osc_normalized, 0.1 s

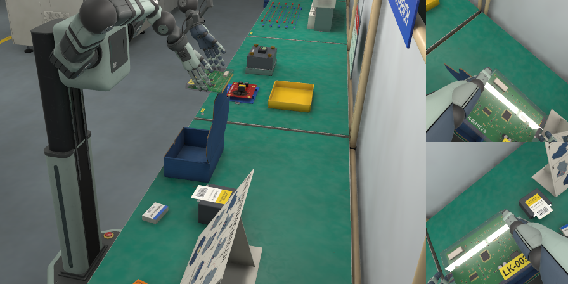R 436 -29 425, 26 85 -46, 42 -53 -73, 25, tips 47 87 63, 22 121 81, 4 128 85, -15 122 82. L 439 33 433, 28 -84 -46, -42 -53 74, 25, tips 47 -87 62, 23 -121 82, 4 -128 87, -15 -121 82. Base. Camera 807 -1482 940, -20 86 -47, 97 23 2

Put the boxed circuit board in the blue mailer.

[0.000, 0.000, 0.000, 0.000, 0.000, 0.000, 0.75, 0.000, 0.000, 0.000, 0.000, 0.000, 0.000, 0.000, 0.000, 0.000, -0.001, 0.001, -0.006, 0.000, 0.000, 0.000, 0.000, 0.000, 0.000, 0.43, 0.000, 0.000, 0.000, 0.000, 0.000, 0.000, -0.001, -0.001, -0.007, 0.000, 0.000, 0.000, -0.013, 0.007, 0.000]
